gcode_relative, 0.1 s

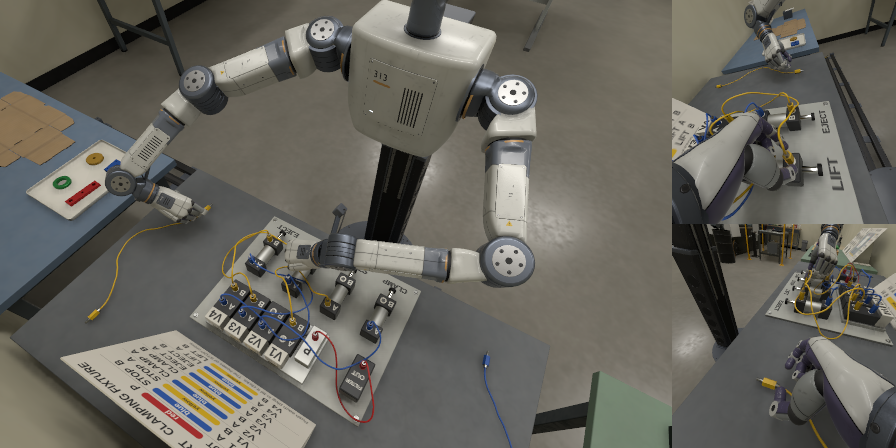R 447 -454 32, -50 2 -87, 4 100 0, 17, tips 17 24 106, 17 69 108, 6 43 74, -10 40 66, -22 39 60. L 437 -72 72, -32 -13 -94, -37 93 0, 14, tips 15 -26 124, 15 -66 126, 6 -43 74, -10 -40 67, -21 -39 60. Base. Camera 814 210 897, -51 -26 -82, -50 87 3

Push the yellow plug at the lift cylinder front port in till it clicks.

T1 G91 G1 X-5.6 Y-0.3 Z-6.5 A-0.1 B0.1 C0.5 S17.4
T2 G91 G1 X0.0 Y0.0 Z0.0 A0.0 B0.0 C0.0 S8.1
T2 M100 (thumb) 0.0 -2.3 -0.7
T2 M100 (index) 0.0 1.3 0.1
